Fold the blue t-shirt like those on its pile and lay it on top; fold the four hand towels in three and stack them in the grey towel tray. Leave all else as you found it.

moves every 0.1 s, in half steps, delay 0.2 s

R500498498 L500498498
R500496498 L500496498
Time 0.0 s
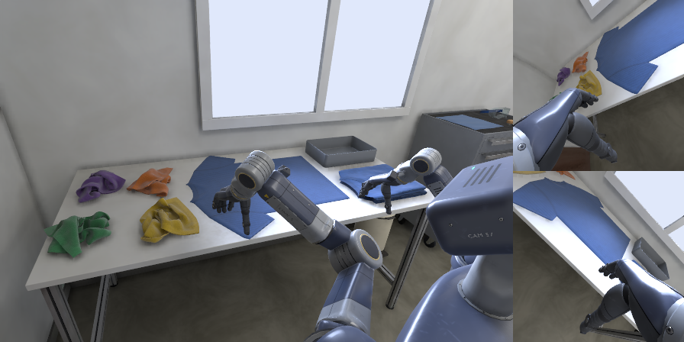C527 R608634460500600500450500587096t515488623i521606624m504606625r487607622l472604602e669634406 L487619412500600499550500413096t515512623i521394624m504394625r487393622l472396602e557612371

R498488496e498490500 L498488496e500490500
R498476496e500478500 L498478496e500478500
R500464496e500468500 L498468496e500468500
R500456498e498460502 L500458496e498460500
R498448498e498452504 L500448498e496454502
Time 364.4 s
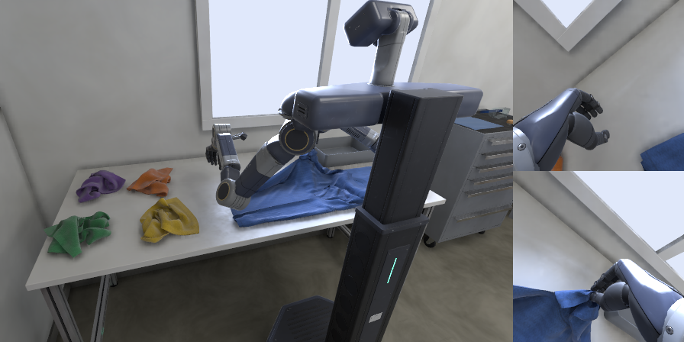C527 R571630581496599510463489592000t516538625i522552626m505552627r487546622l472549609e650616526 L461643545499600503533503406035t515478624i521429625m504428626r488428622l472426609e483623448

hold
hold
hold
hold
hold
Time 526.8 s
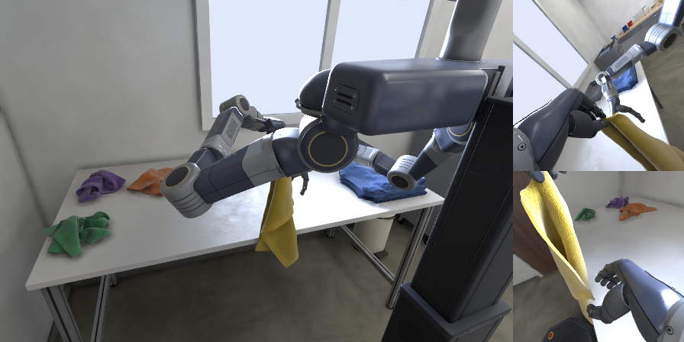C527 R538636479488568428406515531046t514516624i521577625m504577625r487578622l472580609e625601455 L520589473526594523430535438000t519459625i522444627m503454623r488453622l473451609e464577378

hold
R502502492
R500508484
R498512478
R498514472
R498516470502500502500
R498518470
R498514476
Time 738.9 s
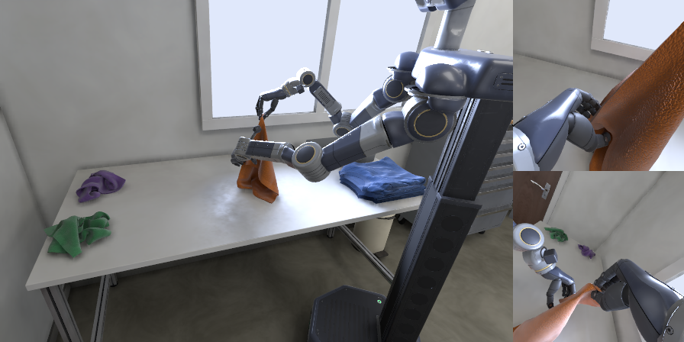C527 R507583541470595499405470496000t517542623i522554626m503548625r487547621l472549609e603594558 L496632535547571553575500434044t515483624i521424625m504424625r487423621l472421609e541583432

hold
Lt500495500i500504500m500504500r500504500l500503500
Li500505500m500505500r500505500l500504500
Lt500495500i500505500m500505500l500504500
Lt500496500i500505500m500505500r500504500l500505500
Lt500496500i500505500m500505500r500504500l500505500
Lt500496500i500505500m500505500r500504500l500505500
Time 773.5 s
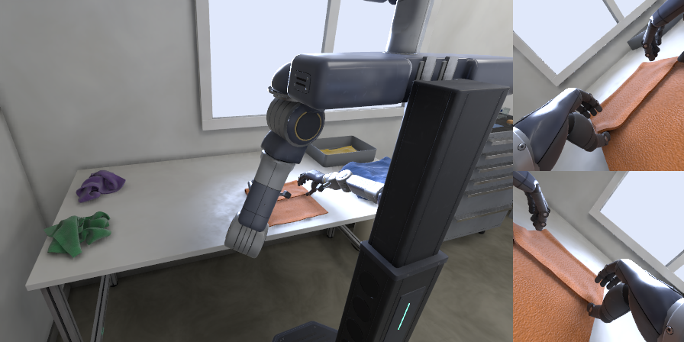C527 R559661528472588538449452571042t515518624i521575625m504575625r488576621l472578610e615615420 L508661509499588548502548412043t515482624i521425625m504424626r488424621l472422609e495612386

R510498478498500498500 L508498478496498500500
R513494468494498496500 L513494468494498500500e478486484
R515492460492498494500 L517492460490496498500e464480485
R515488456490498492500 L519488456486496498500e450474493
R517482456486498490500 L521484454482496498500e440472503
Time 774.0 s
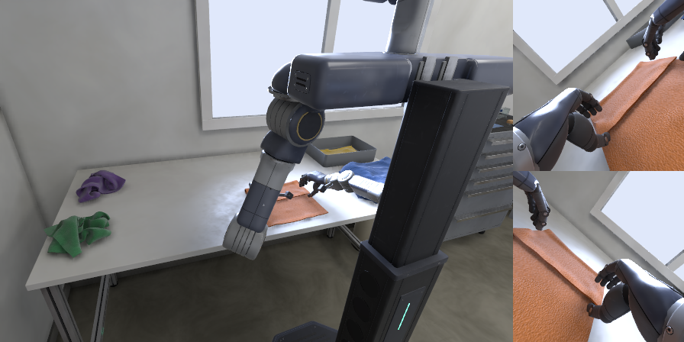C527 R561660523473590536447456572044t515517624i521576625m504576625r488577621l472579610e615613414 L510661503498590544503544411044t515483624i521424625m504423626r488423621l472421609e491609383

R521478460484496488500e486488472 L523478456480496500500e446474511
R523476462482496486500e498490480 L523476456478496500500
R525480462482498486500e508492484 L525480456478496498500
R527488462484498486500e510494486 L525488454478494498500
R527494460484498488500e506492484 L523494454480494498500e482490510
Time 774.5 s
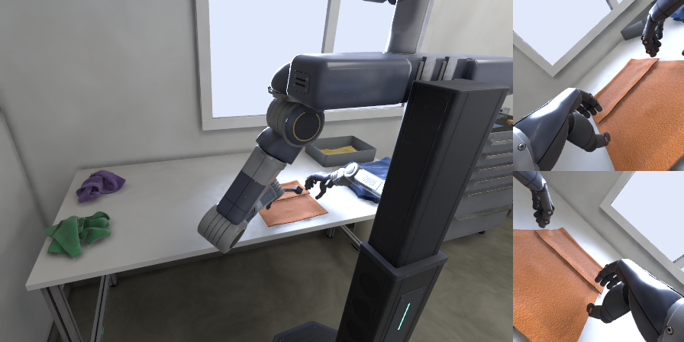C527 R567656511483596522441472576044t515517624i521576625m504576625r488577621l472579610e612609406 L516656490498596528508528404044t515483624i521424625m504423626r488423621l472421609e479603384

R527498460484498490500 L523496454480496498500e476486516
R527500464486498490500e506492486 L523498456482496498500e484492512
R527500468488498490500 L521500458484496498500
R524500472490498492500 L517500466488496498500
R518500480494498494500 L512500476492498500500
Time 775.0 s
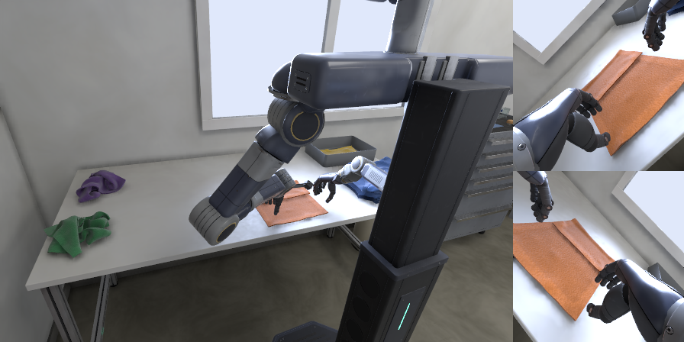C527 R575655500493599508438490578044t515517624i521576625m504576625r488577621l472579610e614607402 L522655478499600510513510401044t515483624i521424625m504423626r488423621l472421609e475601386

R510500490 L508500486
L504500496498500500500
hold
hold
hold
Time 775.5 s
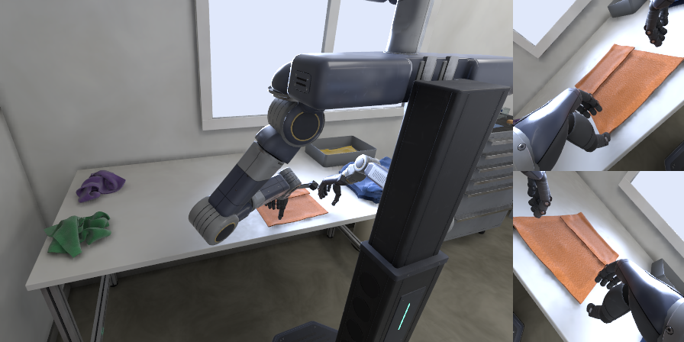C527 R578655497497600504437495577044t515517624i521576625m504576625r488577621l472579610e614606401 L524655473499600504515504401044t515483624i521424625m504423626r488423621l472421609e475601386

hold
R498504494 L496502498
R492508490500502500500e510498496 L492508496500502500500
R488514488 L488514496
R488518486498504500500 L488518496500504500500
R490522488 L488522496
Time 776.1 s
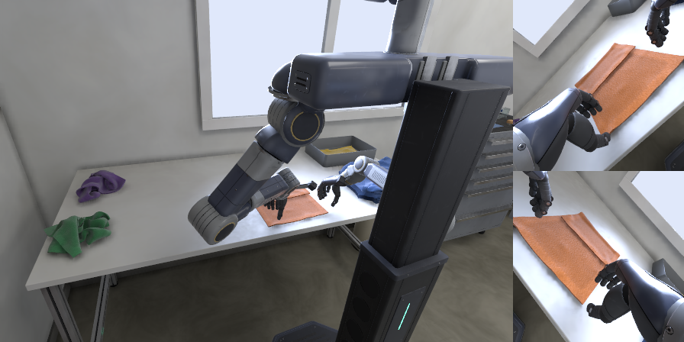C527 R576656495497600504438495578044t515517624i521576625m504576625r488577621l472579610e615606400 L523656473499600504514504401044t515483624i521424625m504423626r488423621l472421609e474600385

R492524490500504498500 L492524496502504500500
R496524494 L496524496
R500524498 L500522498500502500500
R502518500 L502518500
R502514498 L502514500
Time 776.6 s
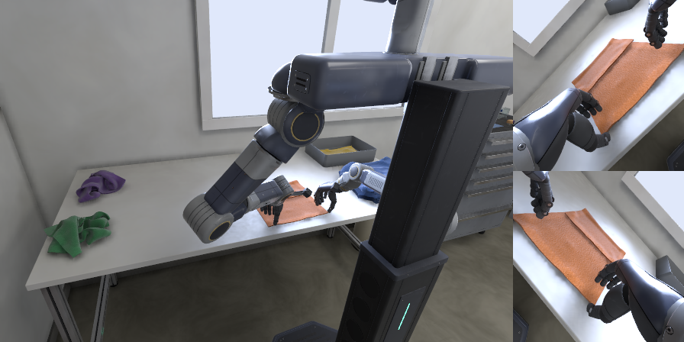C527 R574663493498600503440496580044t515517624i521576625m504576625r488577621l472579610e615605399 L520663472500600505511505401044t515483624i521424625m504423626r488423621l472421609e472599385

R502508498
hold
hold
L502500498
R502502500 L502504500
R502504500 L500506500
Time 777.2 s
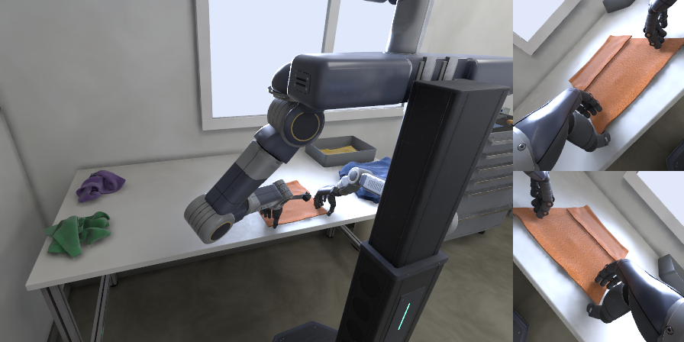C527 R574666493498600503440496580044t515517624i521576625m504576625r488577621l472579610e615605399 L520665472500600505510505401044t515483624i521424625m504423626r488423621l472421609e473599385

R502504500 L500506500
R502504498 L502508498
R500504498 L502506498
R500504498 L502506498
R502504500
